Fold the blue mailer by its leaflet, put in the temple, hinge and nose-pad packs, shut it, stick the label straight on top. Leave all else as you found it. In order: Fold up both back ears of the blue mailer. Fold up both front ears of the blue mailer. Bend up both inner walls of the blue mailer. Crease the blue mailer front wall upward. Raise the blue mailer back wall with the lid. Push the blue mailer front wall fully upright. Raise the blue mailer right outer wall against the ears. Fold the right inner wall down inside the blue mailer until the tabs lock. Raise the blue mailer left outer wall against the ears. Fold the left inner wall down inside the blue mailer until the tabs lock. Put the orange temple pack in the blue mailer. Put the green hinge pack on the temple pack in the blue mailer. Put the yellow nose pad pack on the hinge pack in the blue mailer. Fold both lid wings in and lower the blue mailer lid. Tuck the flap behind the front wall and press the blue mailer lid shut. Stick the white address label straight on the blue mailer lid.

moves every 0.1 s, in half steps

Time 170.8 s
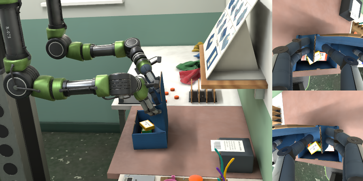C523 R511650562551581529486541410025t500482646i512525647m488525647e394607538 L515650601545581462497458409025t500517645i512475647m488476647e405607648

Rt500506500 Lt500496500m500501500
Rt500506500 Lt500496500
Rt500506500 Lt500496500m500501500
Rt500506499 Lt500496500m500501500
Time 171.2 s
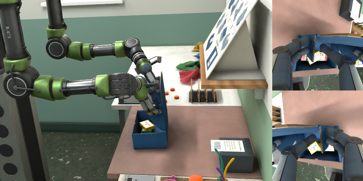C523 R511650562551581529486541410019t500489646i512525647m488525647e394607538 L515650601545581462497458409020t500513645i512475647m488475647e405607648

Rt500506499 Lt500496500
Rt500503499i500496499m500496499 Lt500496500
Rt500509495i500489497m500490497 Lt500496500
Rt500516490i500482494m500483494 Lt500495500
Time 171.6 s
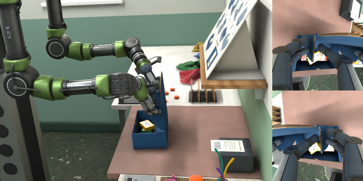C523 R511650562551581529486541410008t500497643i512522646m488522646e394607538 L515650601545581462497458409016t500508645i512475647m488475647e405607648

Rt500520487i500478492m500479493 Lt500495497i500507498m500506498
Rt500514492i500483494m500484495 Lt500488493i500515496m500513496
Rt500514492i500482494m500483495 Lt500482488i500522492m500520493
Lt500484490i500521493m500518494
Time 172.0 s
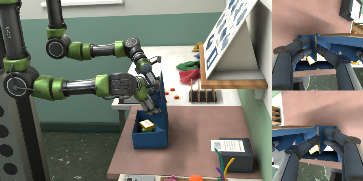C523 R511650561551581529486541410001t500501641i512519645m488519645e394607538 L515650601545581462497459409003t500500641i512478646m488481645e405607648

Rt500514491m500483494 Li500520493
Lt500486492m500516495
Lt500486491i500520493
R498500502 L496500497
Lm500516494
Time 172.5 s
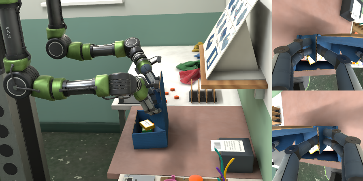C523 R511650561551581529486541410001t500501641i512519646m488519645e394607538 L515650602545581462497459409002t500499641i512479646m488482645e405607648

R498502502 L496502497
L498502498
hold
R498500500
